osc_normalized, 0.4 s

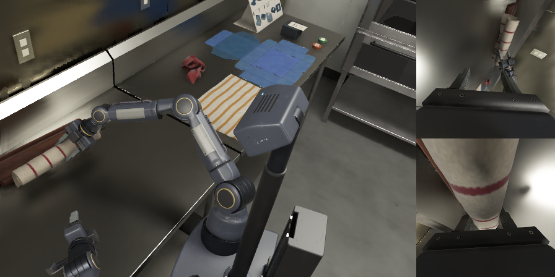R 729 -203 89, 56 40 -72, -83 31 -47, 58. L 467 93 147, 52 -74 -43, 51 -14 85, 72. Base. Camera 5 654 1160, 15 -73 -67, -94 -31 12

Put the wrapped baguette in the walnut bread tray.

[0.333, -0.158, -0.019, -0.086, -0.216, -0.021, 0.00, 0.048, 0.092, 0.064, 0.000, 0.000, 0.000, -0.31, 0.000, 0.000, 0.000]
